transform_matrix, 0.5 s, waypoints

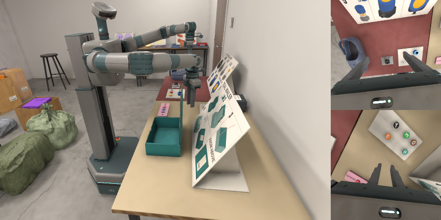R 632 -244 889, -1 1 -100, 47 -88 -1, 34. L 628 242 1030, 0 0 -100, 0 -100 0, 128. Base. Camera 599 -1239 1367, -11 88 -46, 99 10 -4
right matrix: 0.882 0.470 -0.013 0.632 0.471 -0.882 0.005 -0.244 -0.009 -0.011 -1.000 0.889; gripper: 0.034
left matrix: 1.000 0.000 -0.002 0.628 0.000 -1.000 0.001 0.242 -0.002 -0.001 -1.000 1.030; gripper: 0.128
base: 0.000 0.000 0.000

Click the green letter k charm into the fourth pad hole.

right matrix: 0.999 -0.041 0.002 0.764 -0.041 -0.999 -0.003 -0.238 0.002 0.003 -1.000 0.870
left matrix: 1.000 0.001 -0.002 0.628 0.001 -1.000 0.001 0.242 -0.002 -0.001 -1.000 1.030
